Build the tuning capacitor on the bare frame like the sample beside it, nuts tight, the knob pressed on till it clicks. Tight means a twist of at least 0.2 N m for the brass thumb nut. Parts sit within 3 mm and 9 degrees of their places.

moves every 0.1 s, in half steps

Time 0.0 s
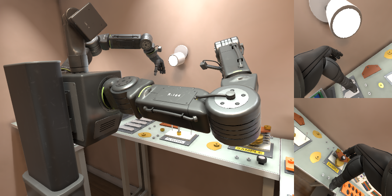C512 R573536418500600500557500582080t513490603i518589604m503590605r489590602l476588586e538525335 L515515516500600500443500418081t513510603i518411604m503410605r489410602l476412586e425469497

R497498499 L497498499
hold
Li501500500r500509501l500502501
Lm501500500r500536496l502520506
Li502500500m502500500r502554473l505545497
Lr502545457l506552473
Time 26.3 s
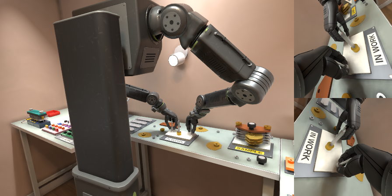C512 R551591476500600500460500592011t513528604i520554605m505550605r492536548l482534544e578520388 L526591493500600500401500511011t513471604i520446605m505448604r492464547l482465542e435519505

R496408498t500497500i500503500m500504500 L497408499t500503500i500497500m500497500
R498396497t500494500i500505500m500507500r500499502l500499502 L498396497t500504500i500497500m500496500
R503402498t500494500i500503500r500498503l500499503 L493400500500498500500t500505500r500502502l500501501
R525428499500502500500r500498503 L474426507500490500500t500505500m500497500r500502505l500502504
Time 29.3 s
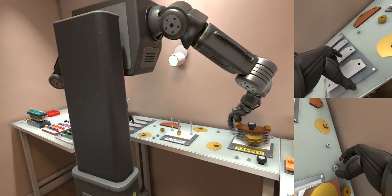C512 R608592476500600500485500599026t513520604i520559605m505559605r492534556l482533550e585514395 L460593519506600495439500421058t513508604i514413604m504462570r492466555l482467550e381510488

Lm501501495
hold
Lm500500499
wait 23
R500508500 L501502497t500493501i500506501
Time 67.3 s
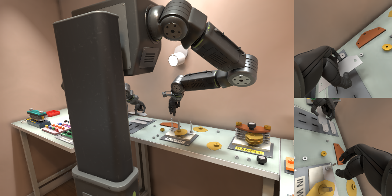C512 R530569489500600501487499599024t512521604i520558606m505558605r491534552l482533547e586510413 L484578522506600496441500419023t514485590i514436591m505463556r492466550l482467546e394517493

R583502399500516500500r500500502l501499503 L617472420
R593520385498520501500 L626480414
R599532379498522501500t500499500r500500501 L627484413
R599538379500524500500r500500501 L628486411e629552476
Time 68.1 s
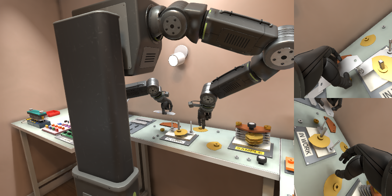C512 R562578453500600500513500599026t512520604i520559606m505559605r492534555l482532550e593493376 L525572495506600495441500419023t514485590i514436591m505463556r492466550l482467546e433534486

R599542379500526500500 L617492420e622514438
R596542379498524501500 L594502432e597510440
R597542380499522498500 L568514450
R594540382499520498500 L536516471
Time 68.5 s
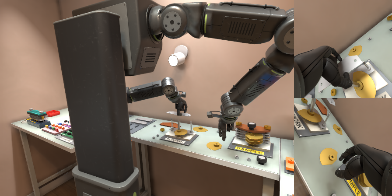C512 R578585433500600501526500596026t512520604i520559606m505559605r492534555l482532550e592483368 L543572483506600496441500420023t514485590i514436591m505463556r492466550l482467546e450536477

R589538390499518498500 L516512488
R575532406498516501500 L502504496
R558524426498512501500
R536514452
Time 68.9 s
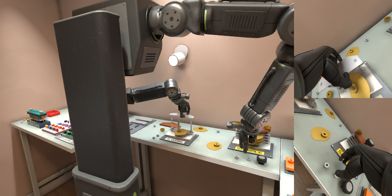C512 R592591417499600500535500594026t512520604i520559606m505559605r492534555l482532550e592480365 L545574482506600496441500420023t514485590i514436591m505463556r492466550l482467546e452536476

hold
hold
hold
hold
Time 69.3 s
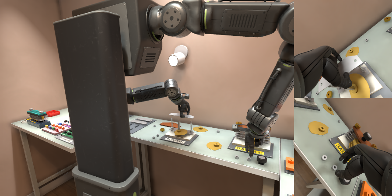C512 R594592414500600500536500593026t512520604i520559606m505559605r492534555l482532550e591479365 L545574482506600496441500420023t514485590i514436591m505463556r492466550l482467546e452536476

hold
hold
hold
R497498502 L496500500
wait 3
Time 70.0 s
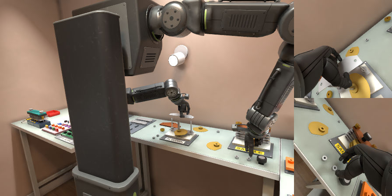C512 R594592414500600500536500593026t512520604i520559606m505559605r492534555l482532550e591479365 L545574482506600496441500420023t514485590i514436591m505463556r492466550l482467546e452536476

R497508499 L494502501497498495500
R494518499 L492506503492498491500
R494526499 L492512503492498491500
R494526499 L494516501
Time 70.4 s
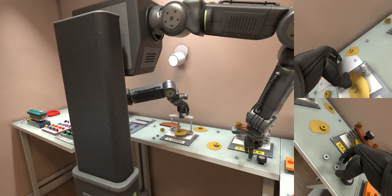C512 R594595414500600500536500593026t512520604i520559606m505559605r492534555l482532550e591482365 L544575482510599492441500419023t514485590i514436591m505463556r492466550l482467546e450536476

R496522498 L496518500
R497518499t500503500i500496499m500498500 L497516499
R497514499t500508500i500493499m500492500 L497516499
R497510499t500510500m500489500 L497514499503500501500t499496499i500504500r500499499l500499499
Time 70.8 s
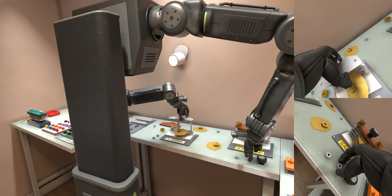C512 R594598414500600500536500593017t513524604i520554605m505554605r492534555l482532550e590485365 L544578482511599492441500419023t514485590i514436591m505463556r492466550l482467546e449537475

Rt500504500m500495500 L497516499504500502500
Rt500504500i499496500m500496500 L497518499505500504500
Rt500503500m500498500 L496524498503500505500
Ri500496500 L497526499
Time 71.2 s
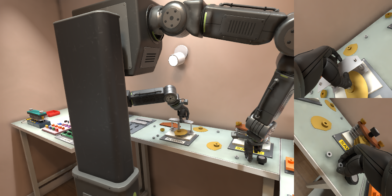C512 R594599414500600500536500593009t512528605i520551605m505549605r492534555l482532550e590486365 L544582482508599494441500419023t514485590i514436592m505463556r492465549l482466545e450537474

Rt500503499i500500499m500499499 L497534499501500502500t499495499i501507499m500500499r500500499l500500499
Rt501508497i499498499m500497498r500500499l500501499 L496546500501500502500
Rt501511496i499497499m500496498r500500498l500500498 L496550500t500496499i501505499
Rt501508497l501500498 L497548499
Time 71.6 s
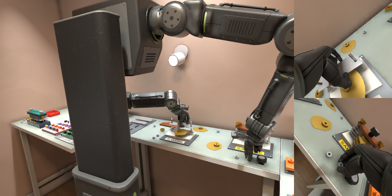C512 R594599414500600500536500593007t513530604i520551605m505549605r492534554l482533548e590486365 L544589482507600494441500419023t514485590i514437592m505463555r492465549l482466544e451537473

Rt500505499r500500498l501500498 L497536499
Rr500500498l501500498 L497522499
Rr500500498l500500498
Rt500507498m500497499r500500498l500500498
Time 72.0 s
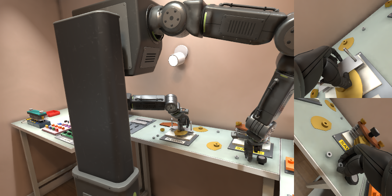C512 R594599414500600500536500593007t513529605i520551605m505548605r492534551l483533546e590486365 L544593482507600495441500419023t514485590i514436592m505463555r492465549l482466544e451538471

hold
Rr500500498l500501499
hold
hold
R497496499 Li500505498m500500501r500500501l501500501
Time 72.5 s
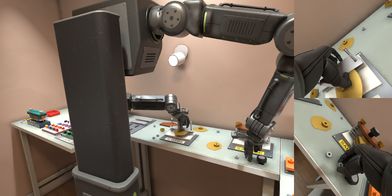C512 R594599414500600500536500593007t512530604i520551605m505549605r492534549l482534545e590486365 L544593482507600494441500419023t514485590i514436592m505463555r492465549l482466544e451538471

R497484502r500501499l500501499 Lt500498499i500503499l500500501
R493468507 Lt500501500i500500501m500500499r500500499l499500500
R479450527502498499500 Li500499500m500500499r500500499l500500499
R460438553 L497494499t499502500i500498500
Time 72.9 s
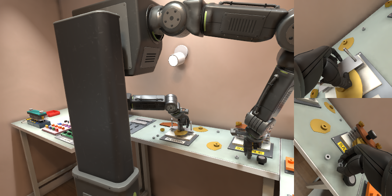C512 R593595415500600500536500593007t512530604i520551605m505549605r492535549l482534544e591483365 L544593482507600495441500419023t514485590i514436593m505463555r492465548l481466544e451538471

R438438586500494500500 L497480499t499503500i500497499
R423440607500494500500 L497462499t499504501i499495500m500500502r500500502l500500501e499496513
R413446621500492500500t501508497r500501499 L497434499t500503500i499496499m500501504l501502502e497494518
R410450624500492500500t501509497i499496498m500496498e506542536 L498410501m500500505r500502503l500501504e499492524
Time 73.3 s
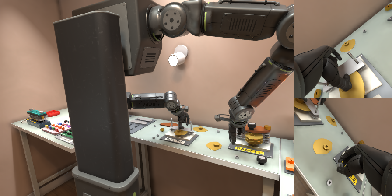C512 R582585431500600500534500594007t512530604i520551605m505549605r492535548l482535544e592482367 L544588482508600495442500419029t513489591i513432592m505463557r492465550l482466545e451537473

R409452625500490500500i499495498l500501499 L492402505500506500500i500500499m500500505r500502503
R409454625500490500500t501507498i499496499r500500499 L483410515503512501500r500502503l500500503
R409454625500490500500t501508497 L463432535503524501500m500500502r500500502
R409454625500490500500t500507498 L442460558506536501500m500500501r500499503l501500502
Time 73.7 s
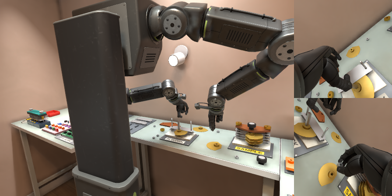C512 R568578452500600500529500596007t513530604i520551605m506549605r492536547l482535543e592492375 L542573485507600495437501422030t513490591i513431591m505463561r492467553l482467548e448536478

R411454622500492500500t500506498m499497499 L419488581506550501500t500499500i500501500m500500501r500500501
R416456614500492500500l500499501e489564596 L403510598507564503500r500500501l500500501e380452599
R431464593r500500501 L394528606507574503500r499500501e377432605
R449472570 L392538610507580503500
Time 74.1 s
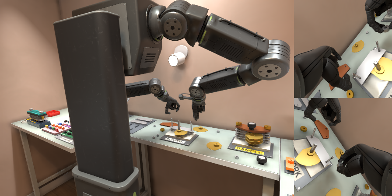C512 R554571471500600500525500597007t513530604i520551605m505549605r492536547l481535543e591503390 L528573499504600497415502447028t513489591i513432591m505463562r492467555l482467550e430530493

R471484540501498502500 L392544610505580504500
L394548609504578502500
L401556602504568502500
L412562593504558502500
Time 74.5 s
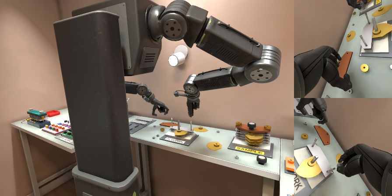C512 R551569476500600500524500597007t513530604i520551605m505549605r492536548l481534544e590506395 L513580514501600498401501485028t513489591i513432591m505463562r491467555l482467550e417515507

L437562570503542501500
L460556546503530501500
L480538522
hold
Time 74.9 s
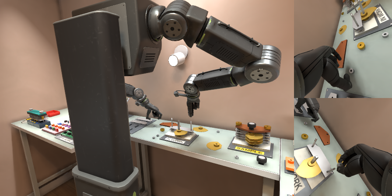C512 R551569476499600500524500597007t513530604i520551605m505549605r492536548l481534544e590506395 L502591526500600500400500510028t513489591i513432591m505463562r491467555l482467550e418512510

Rt499505499
hold
R499500498499500498500
hold
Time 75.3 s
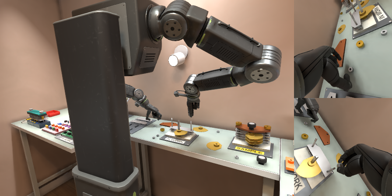C512 R551569476500600500524500597007t512529605i520550605m505548605r492536548l481534544e590506395 L502592526500600500401500511028t513489591i513432591m505463562r491467555l482467550e418512509

hold
Rt501507498i500497499m500498499
hold
hold
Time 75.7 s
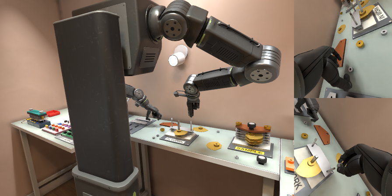C512 R551569476500600500524500597007t512529604i520550605m505549605r492536548l481534544e590506395 L502592526500600500401500511028t513489591i513432591m505463562r491467555l482467550e418512509

R498498497 L500498496
hold
hold
L499500498
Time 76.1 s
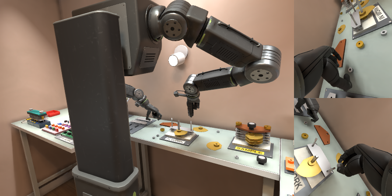C512 R551569476500600500524500597007t512530604i520550605m505549605r492536548l481534544e590506395 L502592526500600500401500511028t513489591i513432591m505463562r491467555l482467550e418512509

hold
R499500498
hold
Lt500501501i500499502m500500501
Lt501504506i500495508m500500508
Lt501511512i502482512m499491527
L499498498t498517511i503482510m499467539
